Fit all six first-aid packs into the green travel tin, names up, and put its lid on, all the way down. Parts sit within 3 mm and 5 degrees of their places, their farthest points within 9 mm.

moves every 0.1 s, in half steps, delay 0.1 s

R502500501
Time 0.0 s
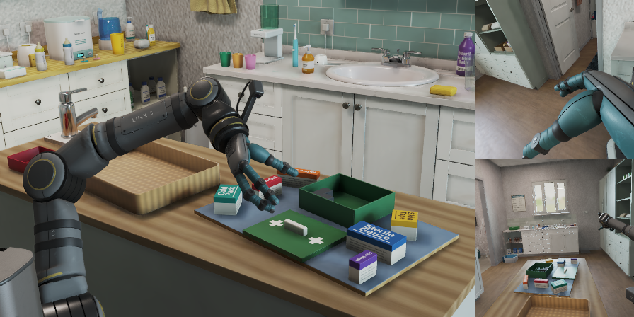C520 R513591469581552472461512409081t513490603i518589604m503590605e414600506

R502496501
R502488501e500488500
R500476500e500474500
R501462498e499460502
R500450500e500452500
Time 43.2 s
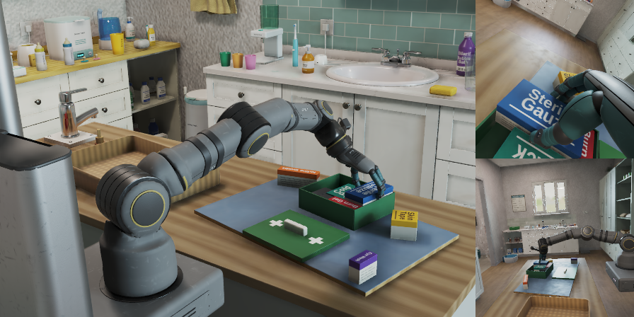C520 R573644589525595520564500423054t513505605i518572606m503572606e499589536

R523472475500492500500t500495500i500505500m500507500e514450450
R532474456503482500500t500496500
R536482444503472500500i500504500m500504500
R535490443503466500500
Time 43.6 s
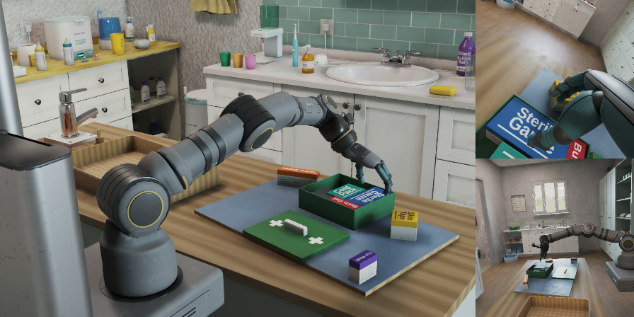C520 R576639584524595522568500426064t513501605i518576606m503578606e502583530

R534498448501462498500
R532502449503460500500
R532508449503460500500
R532512449503462500500
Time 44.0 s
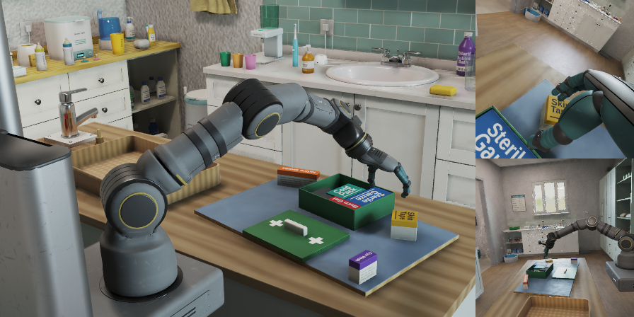C520 R581638574519594528583500444066t513500605i518578606m503579606e504573516

R532520454501464498500
R528528458501468498500e507492439
R521534470501476498500
R514534483502484501500
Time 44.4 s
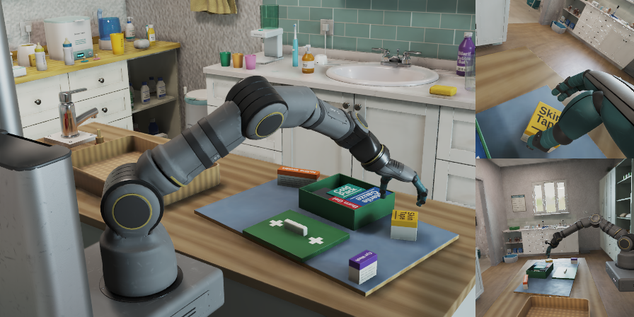C520 R586641565513593533593500464066t513499605i518578606m503579606e506570505

R507524495
hold
hold
hold
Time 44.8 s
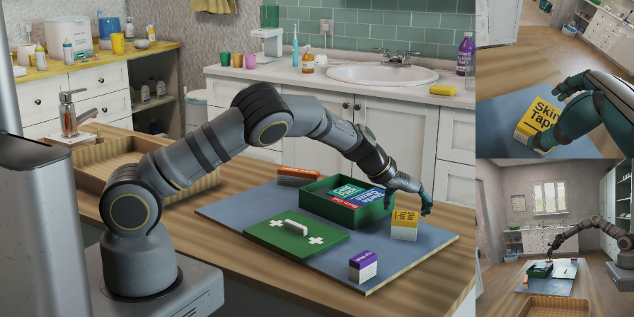C520 R588645563510593535596501471066t513499605i518578606m503579606e507572502

R504512501500498497500t500502500i500499500m500498500
R504522501t500503501i500500499m500499500
R503530500t500505501i500499500
R502530501t499500500i500502500
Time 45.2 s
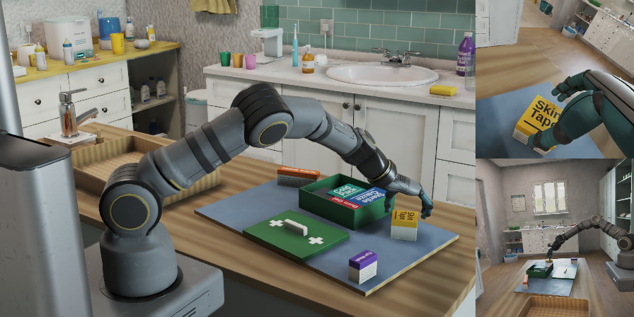C520 R588647563511593535596499472064t513501605i518578605m503578606e508572502

R503522502t500503500i500499501m500499500
Ri500498500
hold
hold
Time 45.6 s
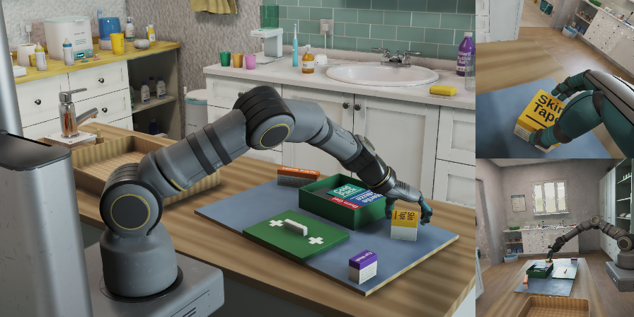C520 R588650563511593535596499472060t513504605i518576606m503577606e508573503

R502502501t500497500i500502500
Ri500501500
hold
Rt500500499i500499499m500497499
Rt500501499i500497499m500495499
Rt500502500i500496500m500495500
Rt500504500i500494500m500495500
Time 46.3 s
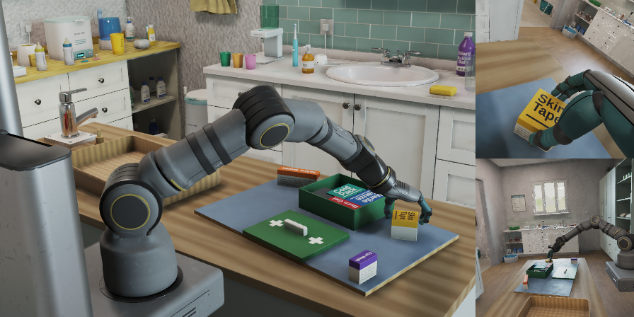C520 R588650562511593535596499472059t513503605i518575605m503574605e508573503

Rt500505500i500494500m500495500
Rt500504500i500495500m500499500
Rt500499500i500499500
Rt500504500i500498500m500499500
R503500502
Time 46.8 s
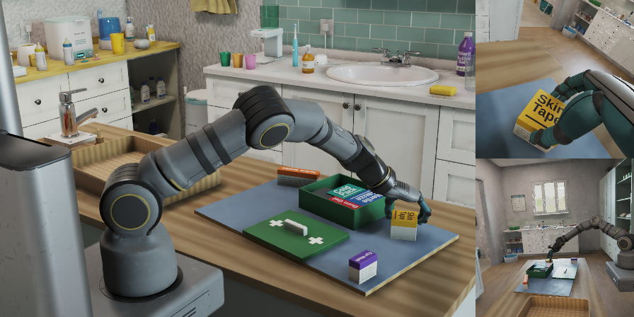C520 R588650562511593535596499472054t513504605i518571605m503571605e508573503

R503486502t500505500i500497500m500498500
R503466502m500498500
R501438506500496500500t500505500i500496500m500497500
R497418513500492500500
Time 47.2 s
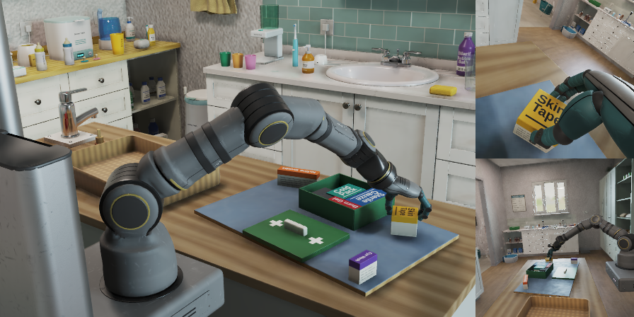C520 R588646562511593535596499472052t513505605i518570605m503570605e507572503

R483418535500480500500
R470432558500470500500e484474482
R459456575500462500500
R458476576499458502500
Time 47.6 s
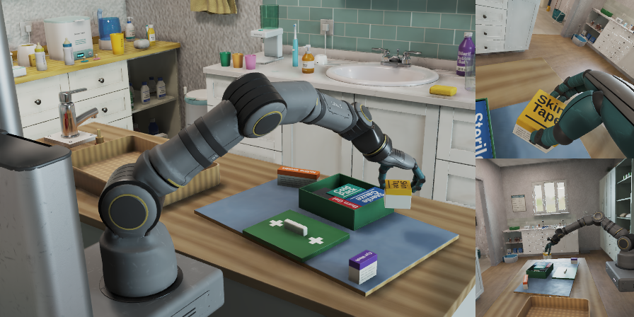C520 R583632569506593536599499485052t513505605i518570605m503570605e504567501

R458492576500458503500
R460498573502458501500
R461502571502458501500
R461504569502458501500
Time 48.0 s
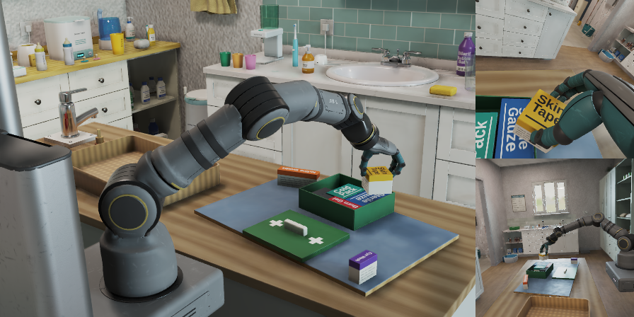C520 R575630583496593536599500512052t513505605i518570605m503570605e505569501

R461504569502458501500e515524497
R461502569502458501500e517528501
R460504573500458500500e517532508
R458506576500460500500
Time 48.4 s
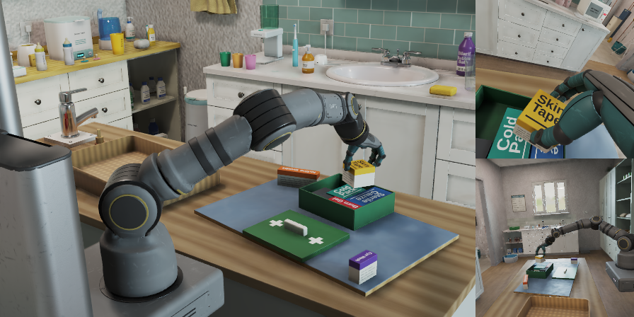C520 R566630595486593534592500538052t513505605i518570605m503570605e509574503

R455512579502460501500
R457518578502464501500
R466524562502472501500
R478526541500484500500
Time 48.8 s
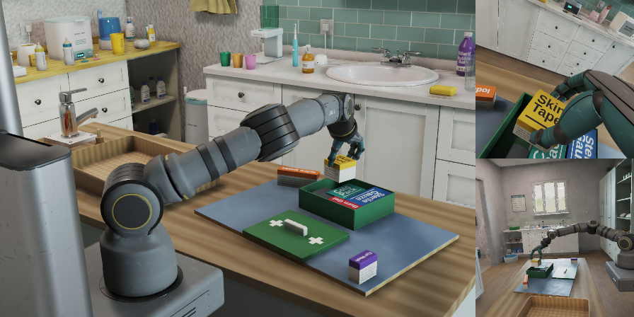C520 R557632608478593529581501559052t513505605i518570605m503570605e511582509

R491520521500492500500
hold
hold
hold
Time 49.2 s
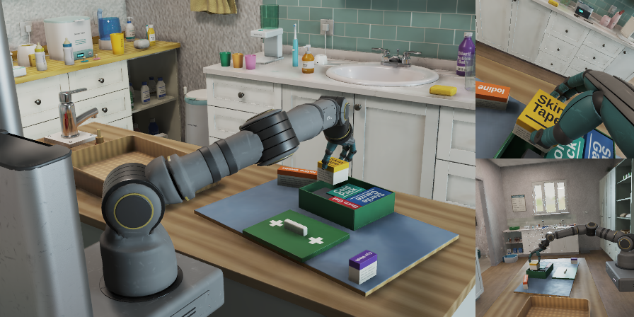C520 R555635612476593528577501564052t513505605i518570605m503570605e511586513

R506504502501500498500
R506504502501500496500
R506508502499500494500
R505508504497500495500
R502512504495500496500
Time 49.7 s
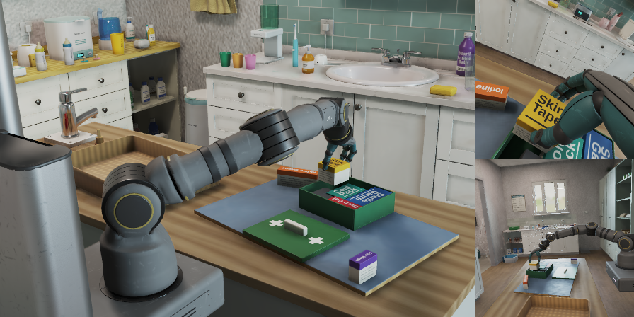C520 R555635612478593528577499564052t513505605i518570605m503570605e511585513

R501512506495500496500
R501510506
R501508506t501505500i500497500
R502508504
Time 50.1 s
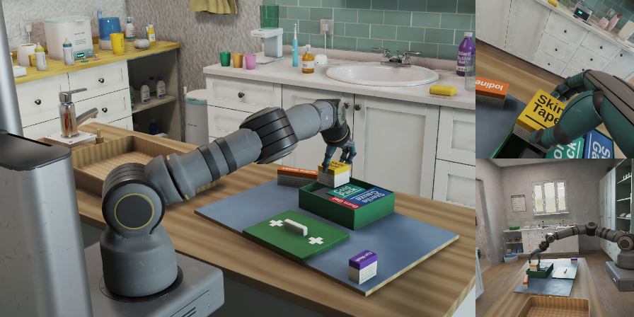C520 R555637612480595526577498564052t513505605i518570605m503570605e511585514

R503512502502500504500
R506516499503500505500
R507520498506500505500
R504524498
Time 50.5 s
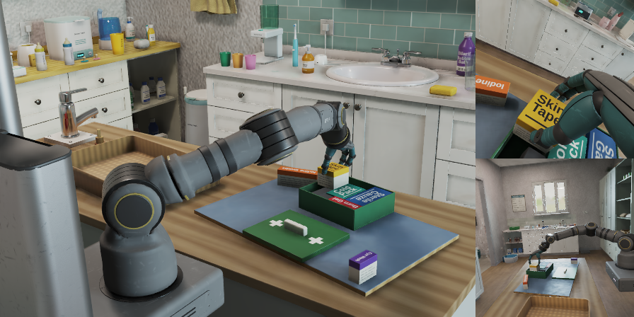C520 R555639612479594527577499564052t513505605i518570605m503570605e511586514

R503528500
R502530501e506506487
R502530501
R502524501
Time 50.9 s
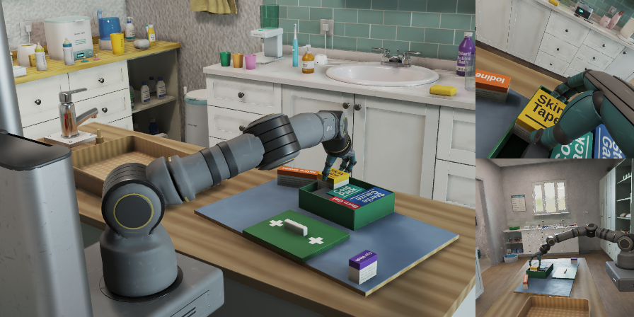C520 R555643611478593529577498564052t513505605i518570605m503570605e512588512

R503518502
hold
hold
hold
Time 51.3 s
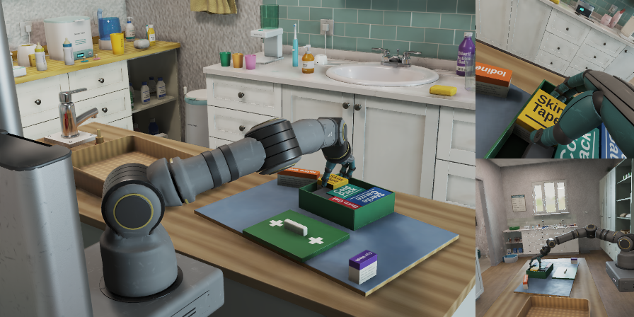C520 R555647611478593529577499564052t513505605i518570605m503570605e512590512

Rt500504500i500498500m500499500
R503500502t500501500i500499500
Rt500499500i500501500m500501500
R503496502t500499500
R501484506t500498500i500502500m500503500
R496468515498498499500t500497500i500503500m500503500
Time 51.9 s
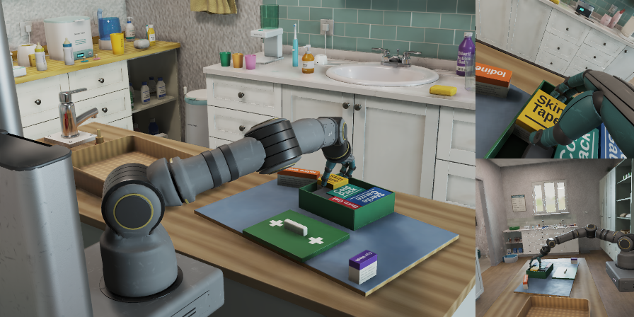C520 R555646611478593529577499564055t513504605i518571605m503571605e512589512

R479460537496490492500t500496500i500506500m500506500
R463462560494482485500t500498500
R450476573493474477500
R451488576491472473500t500501500
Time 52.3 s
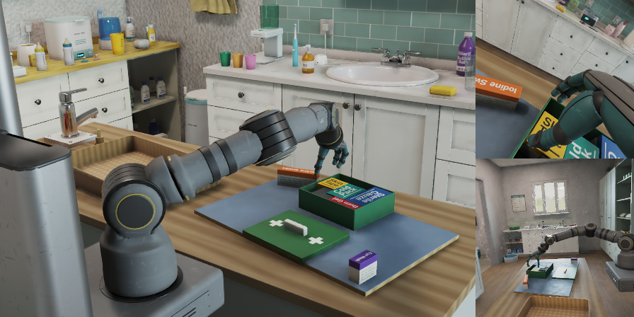C520 R550639618482595525572496569063t513501605i518576605m503576605e510587516

R452498574491470470500
R453506572489470471500
R453518570491470473500e478510544
R455528567491472475500
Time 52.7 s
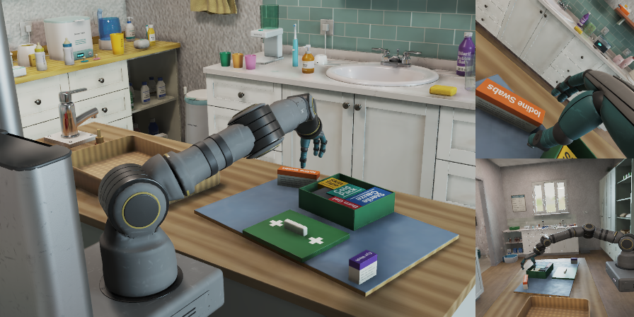C520 R541638630496598517556488582063t513501605i518577605m503577605e505587527

R469536549493478479500
R482538532496486486500
R496528515
R501516508
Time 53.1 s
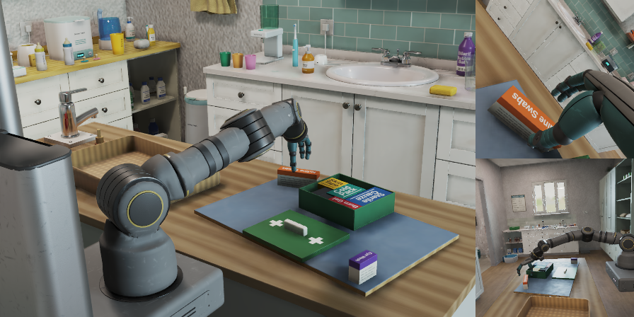C520 R535644638506599513543486589063t513501605i518577605m503577605e501591534

R503506505500498500500
hold
hold
hold
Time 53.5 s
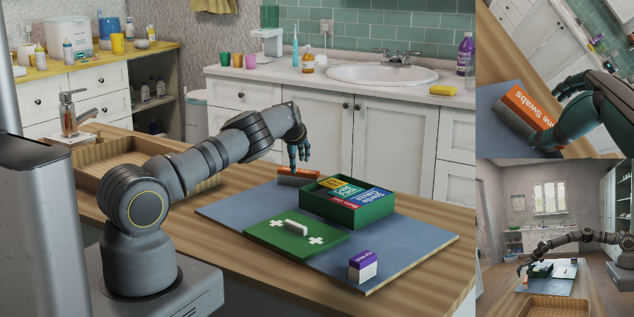C520 R535645638506599513542486589063t513501605i518577605m503577605e501592535

hold
hold
R503502505
R505502507
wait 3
R503512505t500503500i500497500m500497500
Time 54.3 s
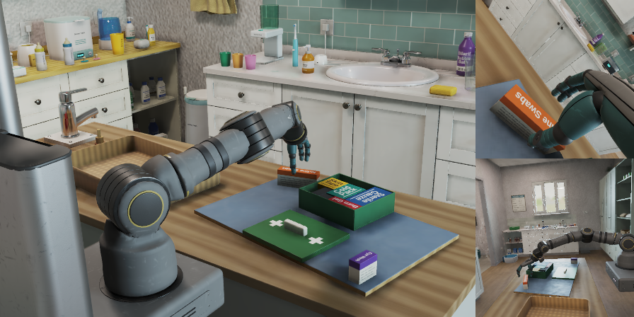C520 R535645638506599513542486589063t513501605i518577605m503577605e501592535

R503524505501502498500t500508500i500491500m500492500
R503530505t500512500i500488500m500488500
R505530504t499512500i500489500m500489500
Rt500503500i500498500m500499500
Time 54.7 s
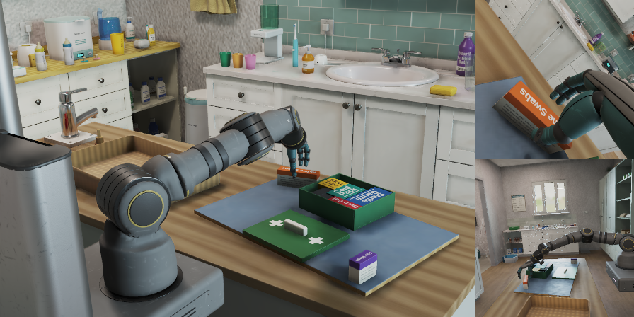C520 R535649639507599514543485589046t513510605i518567605m503568606e501593535

R503512505t500504500i500498500m500499500
Ri500498500m500498500
Rt500501500m500497500
Rt500503499i500496499m500496499
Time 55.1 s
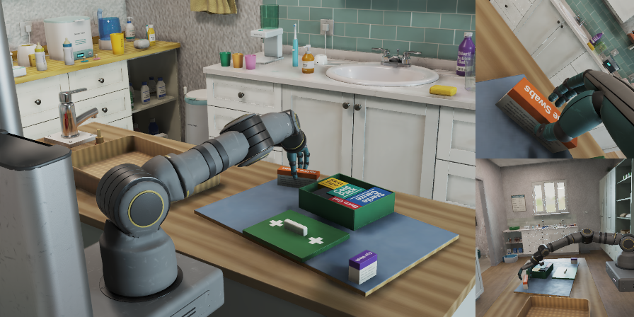C520 R535651639507599514543485589038t513514605i518564605m503565606e501594536

Rt500504500i500497500m500496500
Rt500504500i500495500m500495500
Rt500504500m500495500
Rt500504500i500496500m500495500
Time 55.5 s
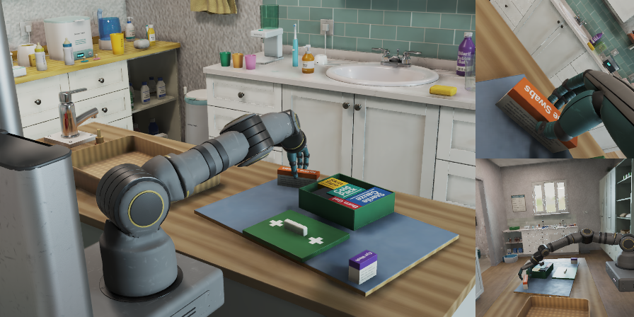C520 R535651639507599514543485589030t513518604i518560605m503560605e501594536

Rt500504500i500495500m500495500
Rt500504500m500495500
Rt500501500i500499500m500499500
Rt500505499i500498499m500499499
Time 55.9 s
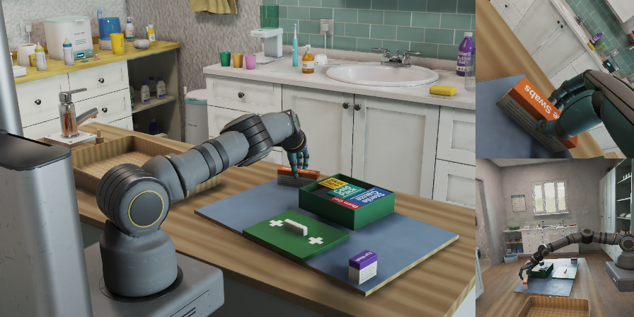C520 R535651639507599514543485589024t513519605i518556606m503556606e501594536

R503500502m500500499
R505488504t500507499i500496499m500497499
R505470504
R506442502
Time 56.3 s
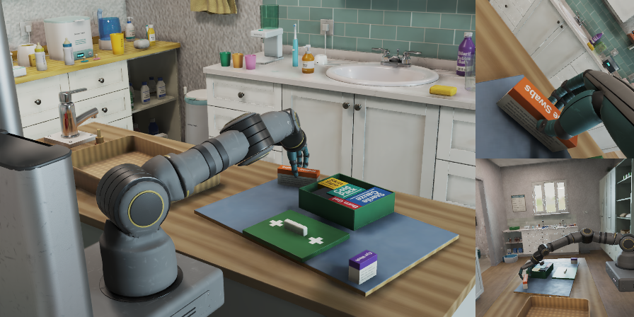C520 R535649639507599514543485589024t513520605i518556605m503557605e501594536

R511420499500504500500
R532416482499512502500e505456474
R554428464499522502500
R575452447500528500500
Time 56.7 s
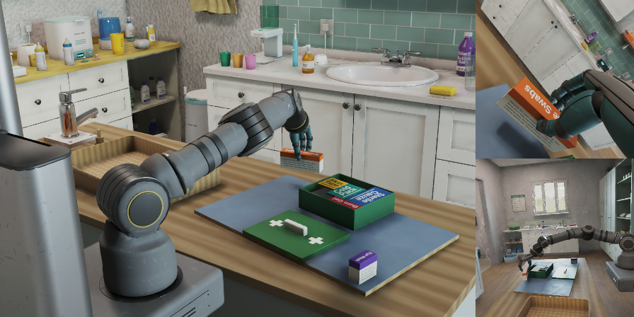C520 R538635636507599513547485587023t513520605i518556605m503556605e501588534

R588474437500534500500
R593494433500536500500
R594502432500536500500
R586512436500532500500
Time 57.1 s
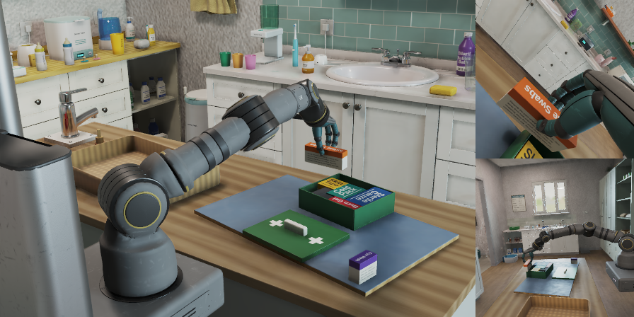C520 R553630624509599511564485575023t513520605i518556605m503556605e503583528

R580518441500528500500e515492468
R559526457500518500500e514498476
R539528477498512499500e509502482
R519520492e506496487
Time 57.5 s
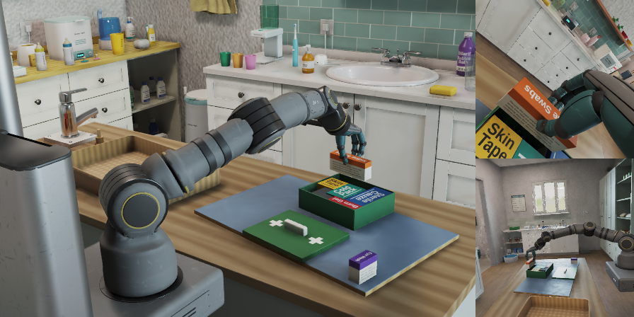C520 R566634614511599510575485564023t513520605i518556605m503556605e505583524

Re503492490
hold
hold
R505502504499498502500
R503502502498498503500
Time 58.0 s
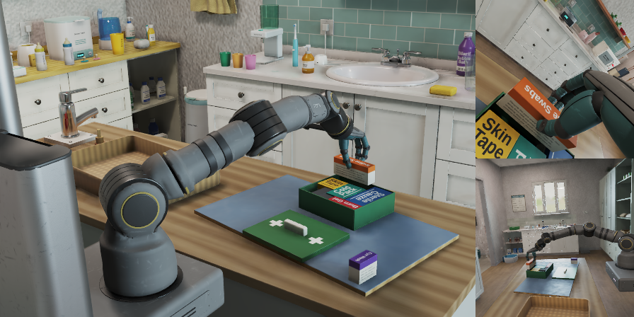C520 R567635613512599509576485563023t513520605i518556605m503556605e506584524

R503504502496498505500
hold
R505508504498500503500
R505512504
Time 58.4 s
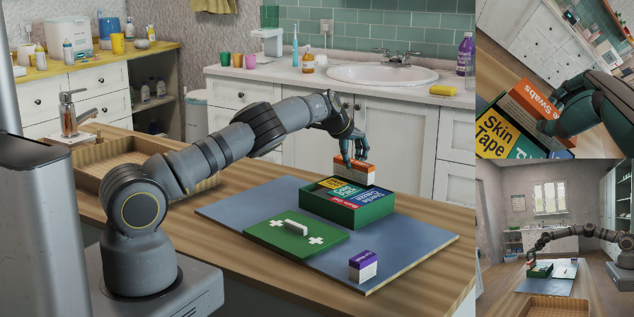C520 R567636613510599508576488564023t513520605i518556605m503556605e506585524

R505520504
R502526504
R502530504
R502532504
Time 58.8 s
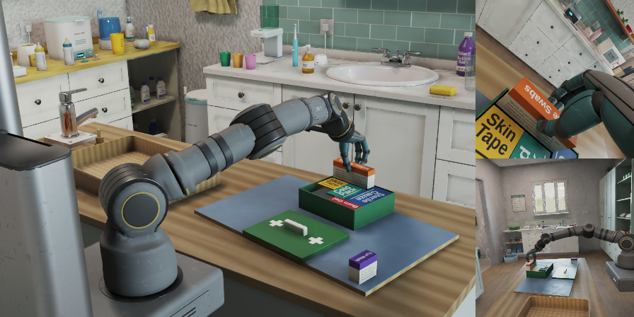C520 R567638613509599507576489564023t513520605i518556605m503556605e506587525

R505532504
R505530504
R503522505
R502516504
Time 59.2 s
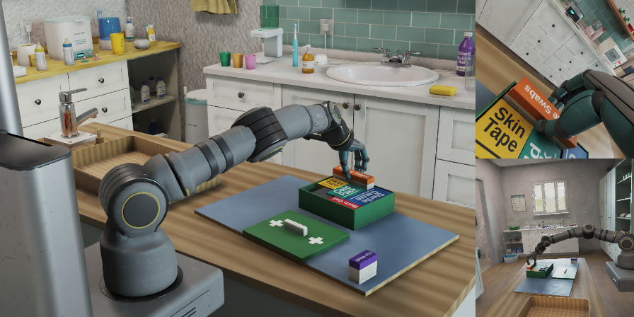C520 R567644613509599507576488564023t513520605i518556605m503556605e507588525

hold
hold
hold
Rt500505499i500498500m500498500
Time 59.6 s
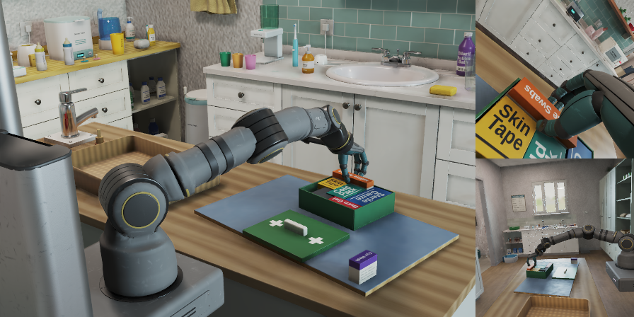C520 R567645613509599507576489564023t513520605i518556605m503556605e507589525

R505500504t500502500i500499500m500499500
Rt500499500i500501500m500501500
R505496504t500498500i500501500
R502484497t500498500i500502500m500502500
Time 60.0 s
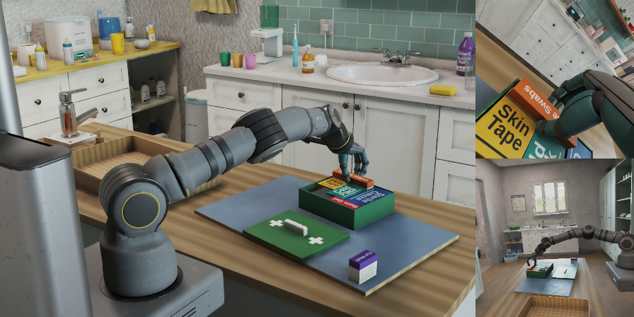C520 R567645613509599507576489564025t513519605i518557605m503557606e507589525

R502470484t500498500i500503500m500503500
R497464452502500501500t500495500i500506500m500507500
R495468419502500504500t500490500i500511500m500511500
R490482393501498506500t500486500i500515500m500515500e502422384
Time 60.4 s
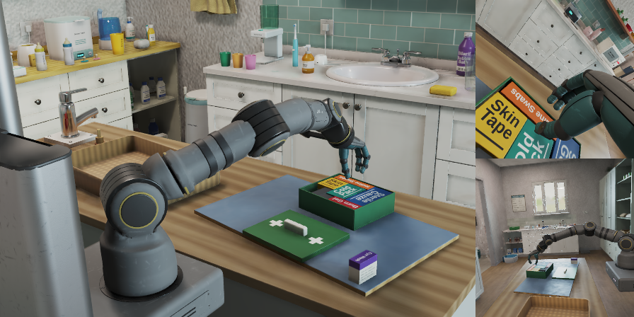C520 R567639607509599508576488564033t513516605i518561606m503562606e507584521

R487492380499498507500t500486500i500516500m500515500e493430380
R487500375501498508500t500490499
R485502374501498508500m500506499
R486502372501498511500
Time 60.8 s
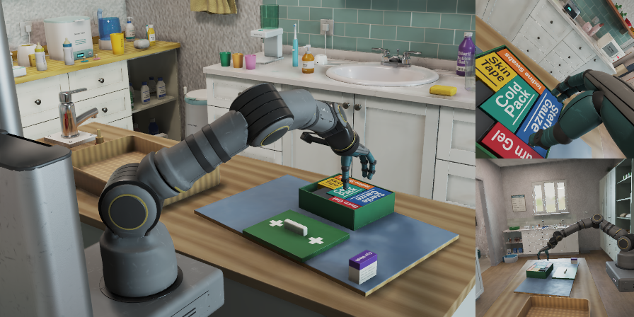C520 R564637585505599509576490564064t513501605i518578606m503577606e507572502

R486502372501500511500t500499500e465468386
R487502375501500511500e464480385
R487502375501498508500e459490384
R487502375501498508500e454502384
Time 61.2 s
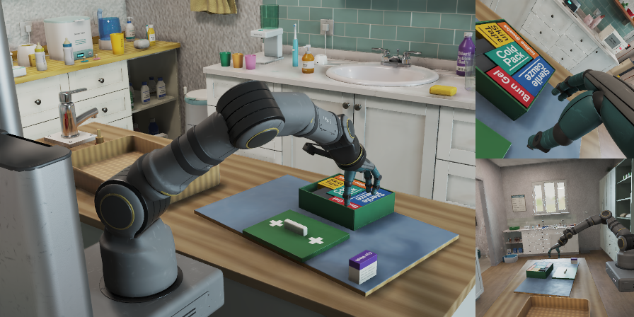C520 R561637562499599510576494564066t513500604i518579606m503579605e503566482

R488502373503498510500
R488504373501498511500
R488504376501498508500
R487514380501498508500
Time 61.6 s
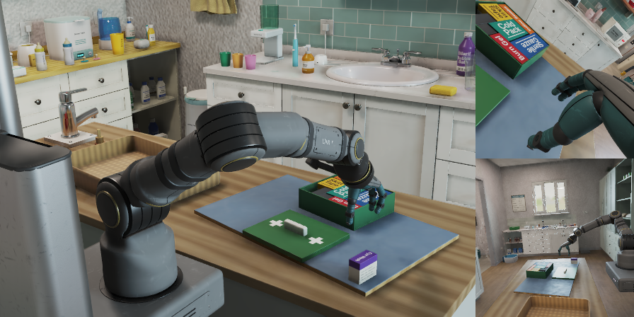C520 R558637538494599511576497565066t513500604i518579606m503579605e495568463

R487524393
R491536424501500506500
R496538456e478530463
R500530484e489520479
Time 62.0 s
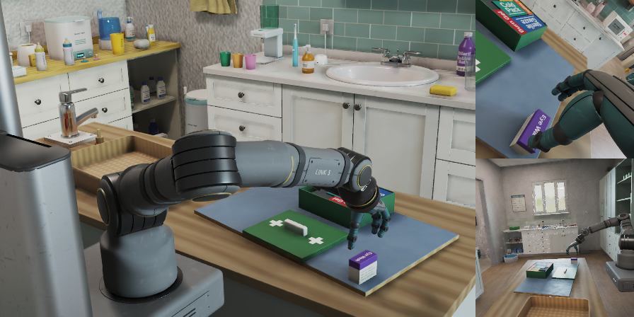C520 R556642520491599512575499566066t513500604i518579606m503579605e487574449

Re490510487
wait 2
R503502502
R503504502t500502500i500498500m500498500
R502514501500498500500t500504500
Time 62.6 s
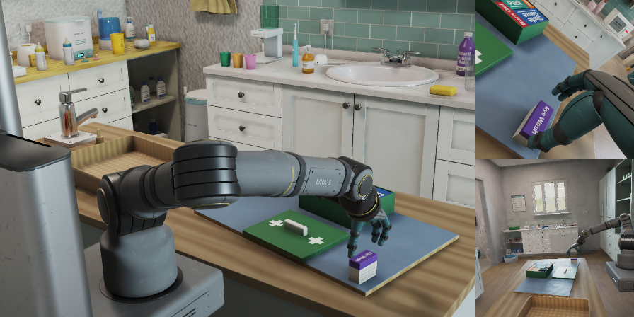C520 R556644519490599512575500566066t513500604i518579606m503579605e487576447

R500526500t500501500i500499500
R500532500
R502532501499498502500t500499500
R502522501
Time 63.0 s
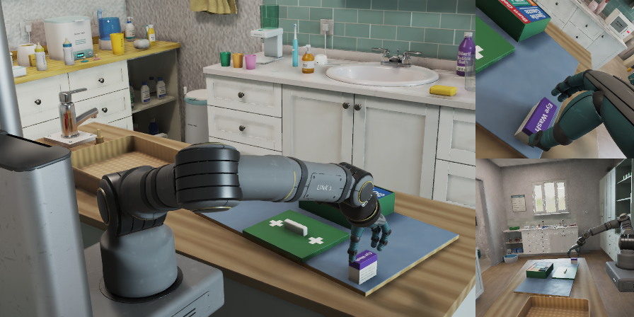C520 R556647518490599512575500566063t513502605i518577606m503577605e488577447

hold
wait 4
R502504501
R500504500
hold
